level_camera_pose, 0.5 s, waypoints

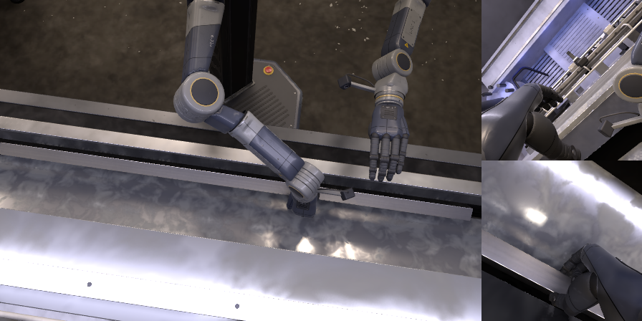R 211 1155 340, 26 75 61, -11 65 -75, 18, tips 15 23 125, 15 67 125, 6 44 65, -10 40 58, -21 41 52. L 303 887 320, -5 62 -78, 24 77 59, 84, tips 15 3 125, 21 -96 126, 4 -96 125, -12 -97 122, -28 -96 107. Camera 1988, 1 94 35, 100 -1 0
R553789335526575561489565425018t500500500i500500500m500500500r500500500l500500500 L576722330495562422524577559084t500500500i500500500m500500500r500500500l500500500

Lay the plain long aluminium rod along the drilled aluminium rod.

R552785332526575561489565425003t505542482i508460480m500501498r500501499l500500499 L575722330l500499500
